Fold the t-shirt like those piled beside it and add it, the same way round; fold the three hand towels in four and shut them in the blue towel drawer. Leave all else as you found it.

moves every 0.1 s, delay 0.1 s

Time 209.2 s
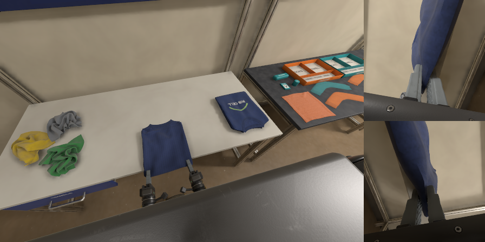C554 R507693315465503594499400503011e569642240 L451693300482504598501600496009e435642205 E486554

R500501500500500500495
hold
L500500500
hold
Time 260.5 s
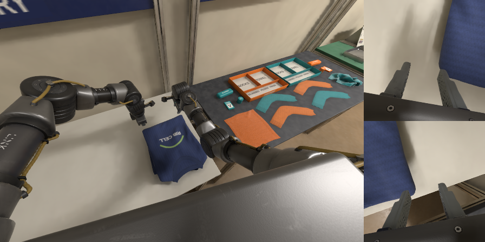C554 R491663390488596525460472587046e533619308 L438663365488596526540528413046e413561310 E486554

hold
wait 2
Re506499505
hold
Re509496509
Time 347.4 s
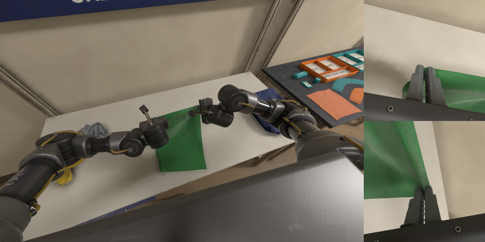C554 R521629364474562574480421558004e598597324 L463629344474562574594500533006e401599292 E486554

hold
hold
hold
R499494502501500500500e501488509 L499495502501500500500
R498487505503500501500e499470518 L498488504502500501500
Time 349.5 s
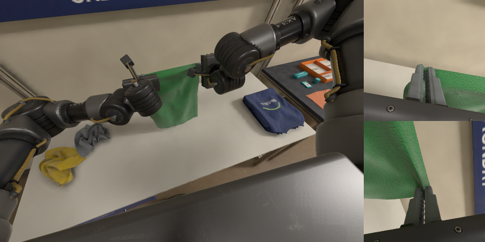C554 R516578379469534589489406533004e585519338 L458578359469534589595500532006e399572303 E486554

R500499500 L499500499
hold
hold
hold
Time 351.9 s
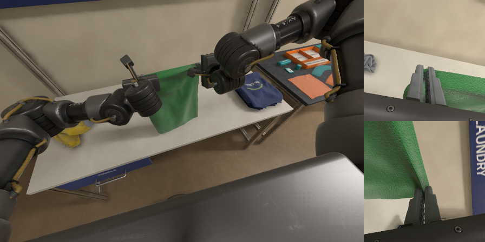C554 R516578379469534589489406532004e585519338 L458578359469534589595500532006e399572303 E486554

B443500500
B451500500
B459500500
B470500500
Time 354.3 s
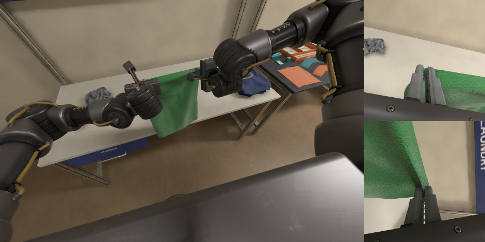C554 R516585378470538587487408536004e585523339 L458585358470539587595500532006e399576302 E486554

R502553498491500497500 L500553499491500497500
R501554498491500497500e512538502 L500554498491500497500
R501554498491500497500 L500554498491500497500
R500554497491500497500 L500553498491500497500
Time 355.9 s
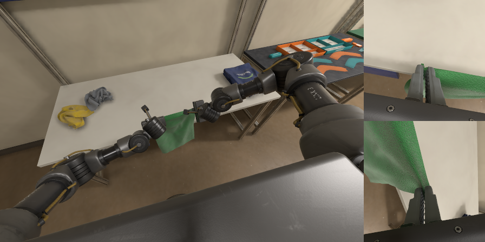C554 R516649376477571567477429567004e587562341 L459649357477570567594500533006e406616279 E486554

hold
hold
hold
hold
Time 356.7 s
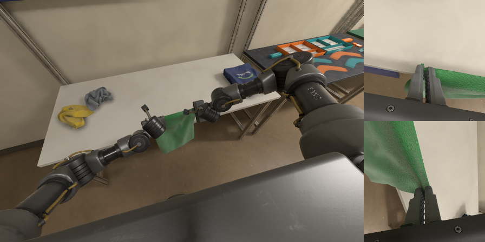C554 R516649377477571567477429567004e588562341 L459649357477571567595500533006e407617278 E486554

hold
hold
hold
hold
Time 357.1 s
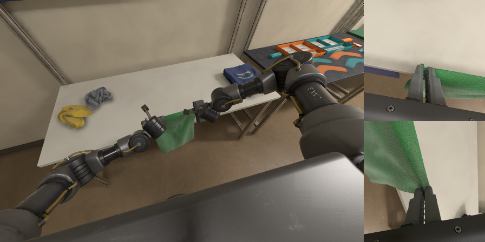C554 R516649377477570567477429567004e588562341 L459649357477571567595500533006e407617278 E486554

hold
hold
hold
hold
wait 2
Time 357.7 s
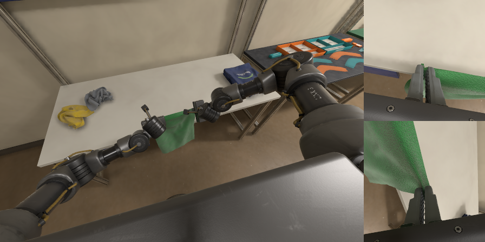C554 R516649377477570567477429567004e588562341 L459649357477571567595500533006e407617278 E486554

hold
B505500500
B514500500
B525500500
L499502504500500500500 B535500500
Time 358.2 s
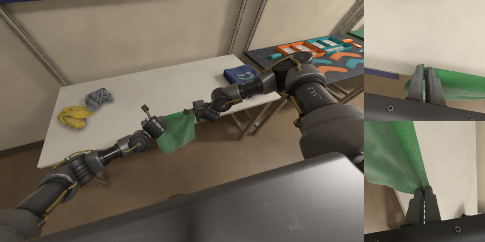C554 R516648377477570567477429566004e587562342 L459649357477571567595500533006e407617279 E486554

B545500499
L499502503 B553500499
B561500499
B565500500
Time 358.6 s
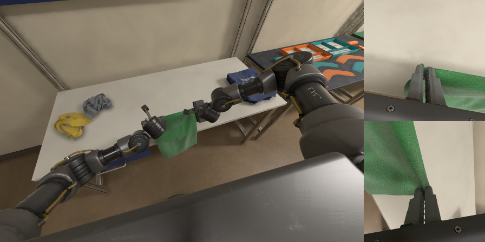C554 R516649377477570567477429567004e588562339 L459649357477571567595500533006e408616276 E486554

B568500500
B569500500
B570500499
B567500499
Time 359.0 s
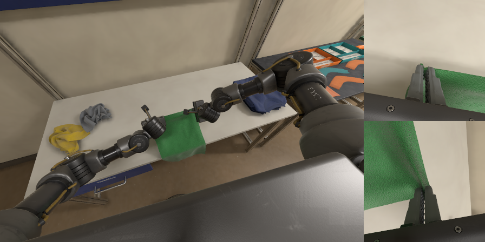C554 R516649377477571567477429567004e588562338 L459649357477571567595500533006e408616275 E486554

B561500499
B555500500
B549500500
B540500500
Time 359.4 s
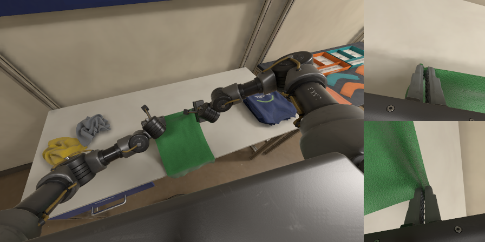C554 R516649376477571567477429567004e588562338 L459649356477571567595500533006e408616275 E486554

B530500499
B519500500
hold
hold
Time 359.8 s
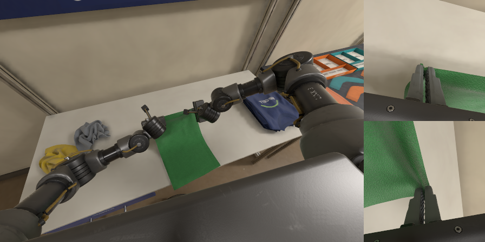C554 R517649376477571567477429567004e588561340 L459650356477571567595500533006e407616277 E486554

hold
B501500500
hold
hold
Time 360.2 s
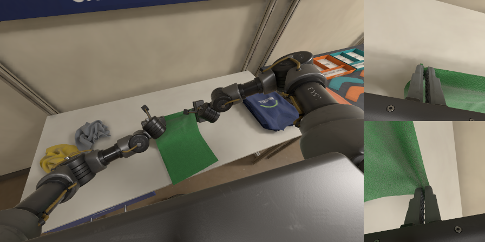C554 R516649377477570567477429567004e587562342 L459649357477571567595500533006e407616279 E486554

R499503504500500500500 L498502508
R499502504 L496502513502500501500
R498504507 L494504520503500501500
R497506509 L492506525504500501500
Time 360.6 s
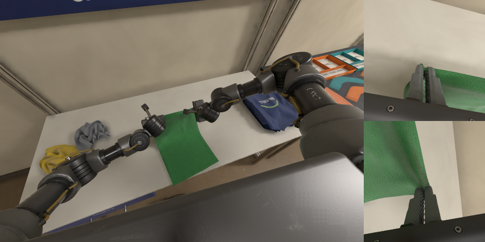C554 R516650378477570567477429566004e587562342 L458650360477570568595500533006e408617279 E486554

R497508510 L492507525503500501500
R497506509 L494506522
L497502512
R500500501 L499500504501500500500
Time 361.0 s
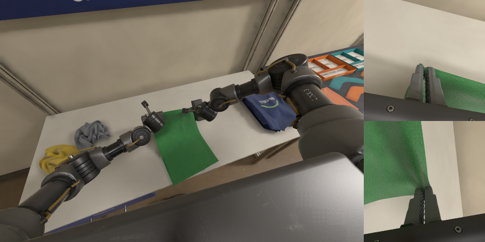C554 R515652381477570567477429567004e586564341 L455652369476567570594500533006e410616280 E486554

hold
hold
hold
hold
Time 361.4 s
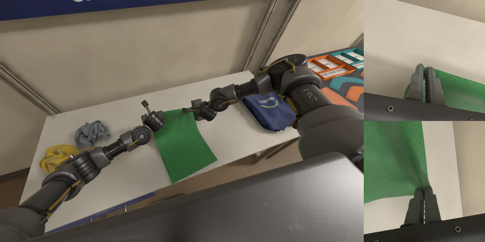C554 R515652382477570567477429566004e585564342 L455652370476567570595500533006e410616280 E486554

hold
hold
R502498497500499500500 L501498496
R503496494499498499500 L503496493500499500500
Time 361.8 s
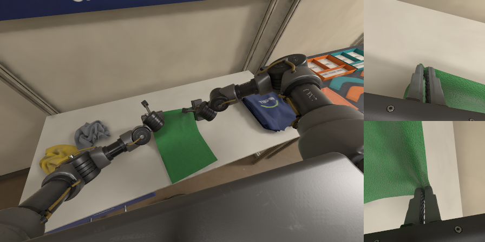C554 R515652382477570567477429566004e585564342 L455652370476567570595500533006e410616280 E486554

R506494490499498499500 L505494487500498500500
R509492485498497499500 L508492481500497500500
R512491479498495499500e518489496 L511491474500497500500
R514491474497494499500e525494492 L515490469500496500500
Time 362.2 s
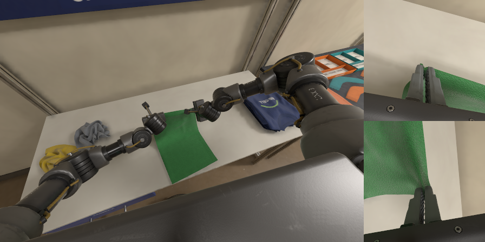C554 R517650377475572565474430567004e589562341 L458650364474567570594500535006e409614281 E486554

R515493472497494499500e531501489 L516492465500495501500
R516497471497494499500e529504487 L516494464500495501500
R516501471498496499500e523504489 L516496465500495500500
R515505471e517505491 L515499465499495500500
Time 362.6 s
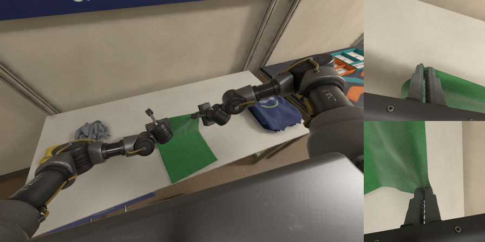C554 R523647367471574561468433567004e599561337 L464647351470566569592500540006e408608288 E486554

R514510470499500499500 L515502465
R514513470499500499500 L516505465498498500500
R514516471498500499500 L516510465
R514518472e523528479 L517514465498499499500
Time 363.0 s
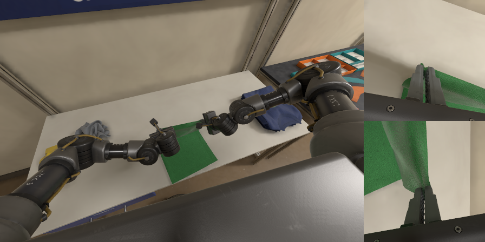C554 R529651355471575559467434568004e606565333 L470648338468567567590500543006e412604292 E486554

R513520473 L517519466
R514520474499500499500 L516521467498500499500
R512520477 L515522469498500500500
R510522478499500499500 L513523471498500500500
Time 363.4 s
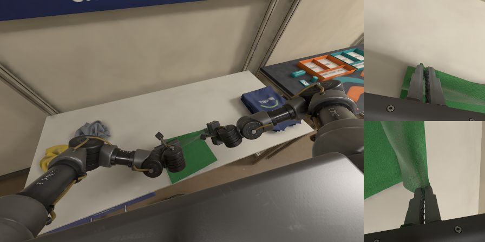C554 R533659345472577558466436569004e613575326 L476655325469569566590500544006e417606292 E486554

R510525478499500499500 L512526473498500499500
R510526479e508529479 L512529475498500499500
R510527480499500500500e508530476 L512530476498500499500
R510527481499500500500 L511531476
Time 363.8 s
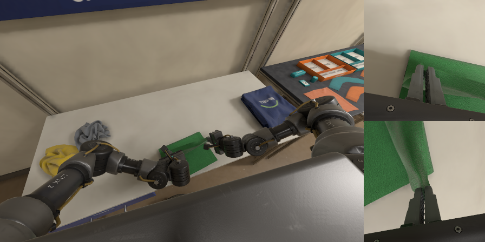C554 R538670335473578556466437570004e618588316 L482667313469570564590500544006e425612288 E486554

R509526481 L511531477499500499500
R508526482 L510531478
R506523485500500499500 L508526483
R505519488 L506521486499500500500
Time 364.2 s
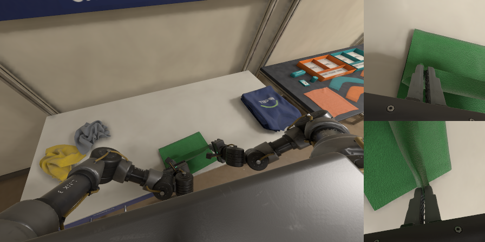C554 R541679329473578556466438570004e618595311 L485678306469571563590500544006e429616285 E486554

R504513492 L504515491
R502508495 L503509494
R501504497 L501504497
L500502498
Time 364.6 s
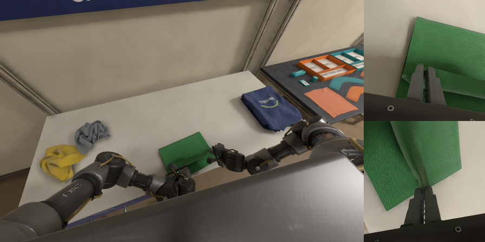C554 R543684327473578556465438570004e618600308 L487683303469571563590500544006e432620281 E486554

hold
hold
R500499500
hold
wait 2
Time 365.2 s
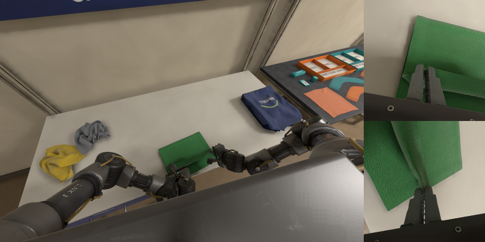C554 R543684326473578556465438570004e618600308 L487683302469572563590500544006e432620281 E486554

hold
R501503498 L502503497
R503506495501500501500 L503506494501500500500
R504510492502500501500 L505509490502500501500
R505512491503500501500 L506510488502500501500
R505512492503500501500 L507510488502500501500
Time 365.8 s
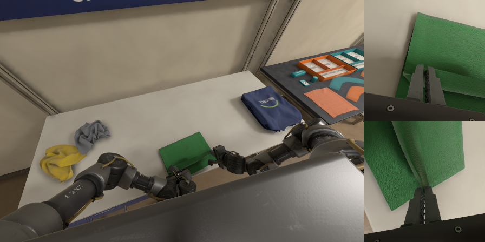C554 R544686325472578557466437570004e618602306 L488685301469571564590500544006e435620280 E486554

R504509493503500501500 L505509491
R502505496 L503505495
hold
R500500500
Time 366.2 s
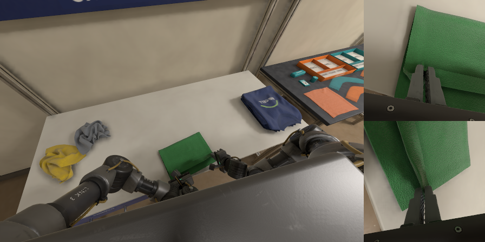C554 R545690322471575559467434567004e617606302 L490689297468569565590500544006e438622279 E486554

hold
hold
L500500499
hold
R500501500 L500501498
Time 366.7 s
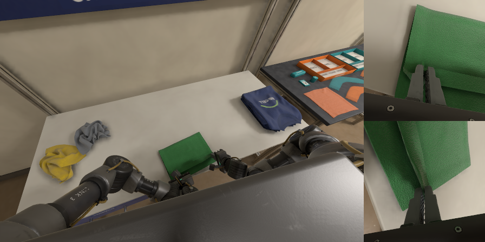C554 R545690322471575560467434567004e617606302 L490689297469569565590500544006e439622278 E486554

hold
hold
hold
R499499500499500500510 L500500499500500500506
R499499501498500499509 L500500499500500500518
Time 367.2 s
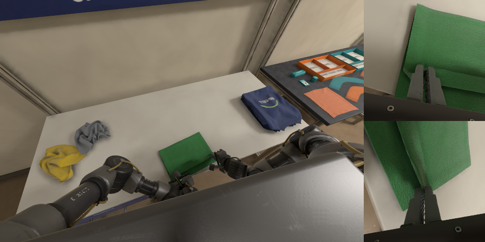C554 R545690322471575560467434567004e617606302 L490689296469569565590500544006e439622278 E486554

R499498502497500499500
R499498501497500499506 L500500499500500500514
R499497501498500499500
R500497501498500499500
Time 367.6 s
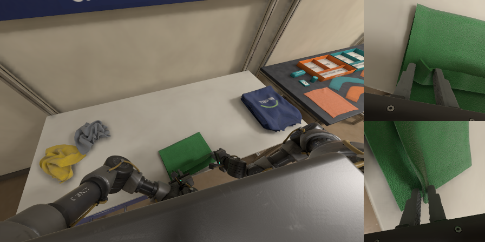C554 R545689323472577557466436569013e617604304 L490689296469569565590500544035e439622278 E486554

R500498501
hold
hold
hold
hold
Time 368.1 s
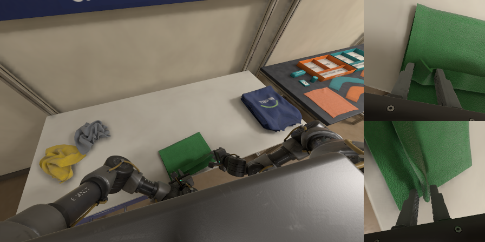C554 R545689323473578556466438571020e618603305 L490689296469569565590500544035e439622278 E486554

hold
hold
hold
L500499501
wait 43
R500500500499500499500 L499497500499500499497
R500500500499500499503 L499492501497500499500e489501500
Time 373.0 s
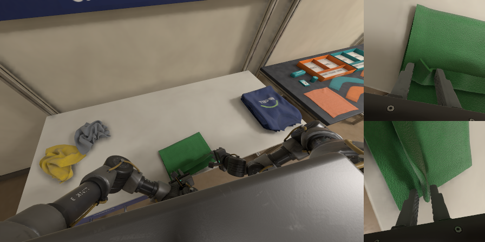C554 R545689323473578556466438571020e618603305 L490689296469569565590500544035e439622278 E486554

R499499501498500499500 L498485502493500497496
R499499501496500498505 L497479502490500496497
R499498501494500498500 L496478502489503495500
R499499500493500497500 L496481502489506495503
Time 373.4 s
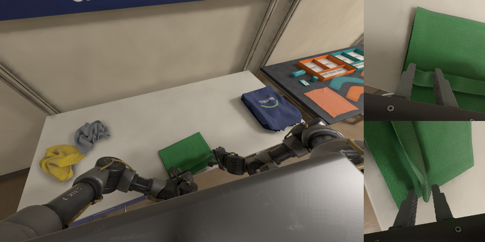C554 R545688323475581553464442573025e618601306 L490682297472577558590500543029e432623278 E486554

R500499500493500497500 L496487502492512497500
R500499501493499496505 L496491502495517499500
R500499500493499496500 L496494502497520500500
R500499501493500496503 L495495502497521500504
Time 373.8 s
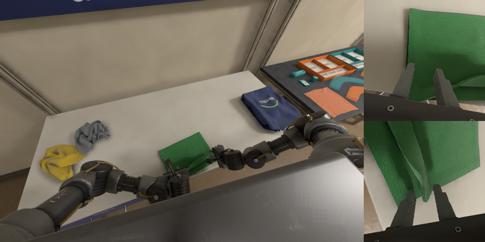C554 R544688324478586545462450578030e618596311 L488677298484583553596501527032e422624275 E486554

R500499499492500497500 L495496500497521500500
R501499500492500497500 L496497499497520500500
R501500499492500496500 L497498499497520500500
R501500500493500496505 L498498499497520500503
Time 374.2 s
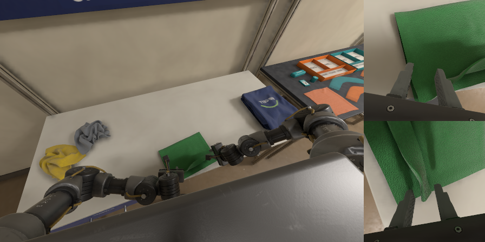C554 R545688323482591537460459582033e616592315 L487676298499586552600502499036e411624271 E486554

R500500500493500496500 L499498499497520499500
R500501500492500496500 L500499498497520500500
R500501500492500496500 L499500498497519503500
R501501500492500496504 L499501499497518507503
